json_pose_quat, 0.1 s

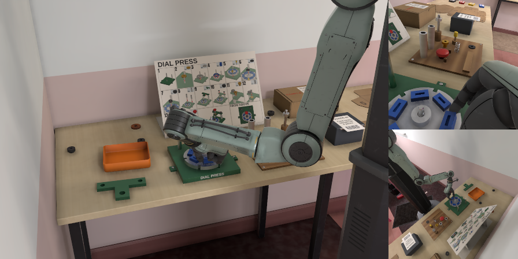R 497 110 841, 43 -12 -89, -32 -95 -2, 15, tips 20 34 148, 20 81 150, 8 54 76, -14 52 68. Base. Camera -510 768 1588, 76 -46 -47, -52 -85 -1
{"arm": {"position": [0.497, 0.110, 0.841], "rotation": [0.026, 0.960, -0.158, 0.231], "gripper": 0.015, "thumb": [0.020, 0.034, 0.148], "index": [0.020, 0.081, 0.150], "middle": [0.008, 0.054, 0.076], "ring": [-0.014, 0.052, 0.068]}, "base": [0.000, 0.000, 0.000]}

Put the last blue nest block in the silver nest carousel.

{"arm": {"position": [0.498, 0.110, 0.839], "rotation": [0.025, 0.960, -0.158, 0.230], "gripper": 0.000, "thumb": [0.021, 0.048, 0.145], "index": [0.022, 0.068, 0.147], "middle": [0.008, 0.053, 0.076], "ring": [-0.014, 0.051, 0.068]}}
